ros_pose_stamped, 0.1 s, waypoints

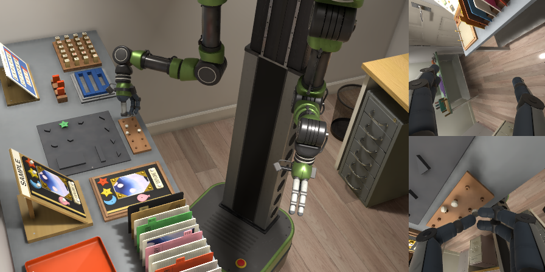R 228 -416 39, -8 29 -95, -95 -31 -2, 1, tips 0 -10 129, 12 10 131, -12 7 130. L 404 373 240, 69 32 -65, -59 -28 -76, 126, tips 0 75 145, 12 -74 147, -12 -74 147. Base. Camera 1414 688 1434, -62 -40 -68, -60 80 8
right_pose: {position: {x: 0.2282, y: -0.4157, z: 0.0391}, orientation: {x: -0.799, y: 0.581, z: 0.118, w: 0.095}}
right_gripper: {position: 0.0014}
right_thumb: {thumb_x: 0.0000, thumb_y: -0.0101, thumb_z: 0.1291}
right_index: {index_x: 0.0115, index_y: 0.0102, index_z: 0.1310}
right_middle: {middle_x: -0.0115, middle_y: 0.0065, middle_z: 0.1297}
left_pose: {position: {x: 0.4037, y: 0.3735, z: 0.2401}, orientation: {x: -0.766, y: 0.488, z: -0.226, w: 0.352}}
left_gripper: {position: 0.1261}
left_thumb: {thumb_x: 0.0000, thumb_y: 0.0752, thumb_z: 0.1454}
left_index: {index_x: 0.0115, index_y: -0.0741, index_z: 0.1465}
left_middle: {middle_x: -0.0115, middle_y: -0.0741, middle_z: 0.1465}
base: {forward: 0.0000, left: 0.0000, turn_left: 0.000}

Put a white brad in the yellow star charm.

right_pose: {position: {x: 0.3253, y: -0.3660, z: 0.0390}, orientation: {x: -0.800, y: 0.581, z: 0.116, w: 0.095}}
right_gripper: {position: 0.0000}
right_thumb: {thumb_x: 0.0000, thumb_y: -0.0074, thumb_z: 0.1277}
right_index: {index_x: 0.0115, index_y: 0.0073, index_z: 0.1294}
right_middle: {middle_x: -0.0115, middle_y: 0.0064, middle_z: 0.1296}
left_pose: {position: {x: 0.4028, y: 0.3742, z: 0.2397}, orientation: {x: -0.767, y: 0.491, z: -0.222, w: 0.350}}
base: {forward: -0.0006, left: -0.0001, turn_left: 0.000}
